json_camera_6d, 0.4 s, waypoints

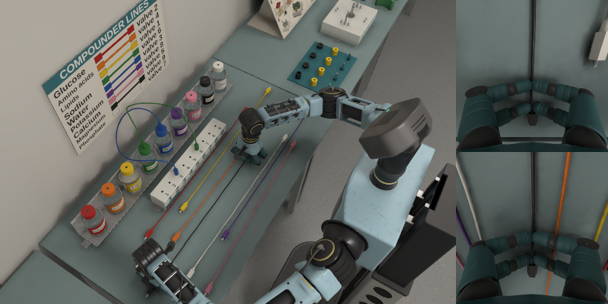R 74 25 1537, 0 56 83, -85 -45 29, 0, tips 19 -6 109, 19 8 109, -19 9 109, -19 -9 109. L -209 392 1287, -1 55 83, 84 45 -29, 0, tips 19 6 109, 19 -8 109, -19 -9 109, -19 9 109. Base. Camera 1281, 1 -56 -83
{"right": {"position": [0.074, 0.025, 1.537], "rotation": [-0.534, 0.701, -0.472, -0.845, -0.445, 0.294], "gripper": 0.000, "thumb": [0.019, -0.006, 0.109], "index": [0.019, 0.008, 0.109], "middle": [-0.019, 0.009, 0.109], "ring": [-0.019, -0.009, 0.109]}, "left": {"position": [-0.209, 0.392, 1.287], "rotation": [0.541, -0.697, 0.471, 0.841, 0.454, -0.294], "gripper": 0.000, "thumb": [0.019, 0.006, 0.109], "index": [0.019, -0.008, 0.109], "middle": [-0.019, -0.009, 0.109], "ring": [-0.019, 0.009, 0.109]}, "base": [0.000, 0.000, 0.000]}

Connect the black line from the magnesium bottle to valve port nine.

{"right": {"position": [0.073, 0.014, 1.517], "rotation": [-0.535, 0.701, -0.472, -0.845, -0.446, 0.295], "gripper": 0.000, "thumb": [0.019, -0.004, 0.108], "index": [0.019, 0.005, 0.107], "middle": [-0.019, 0.006, 0.107], "ring": [-0.019, -0.006, 0.107]}, "left": {"position": [-0.208, 0.377, 1.269], "rotation": [0.541, -0.697, 0.471, 0.841, 0.454, -0.294], "gripper": 0.000, "thumb": [0.019, 0.004, 0.108], "index": [0.019, -0.004, 0.107], "middle": [-0.019, -0.005, 0.107], "ring": [-0.019, 0.006, 0.107]}, "base": [0.000, 0.000, 0.000]}
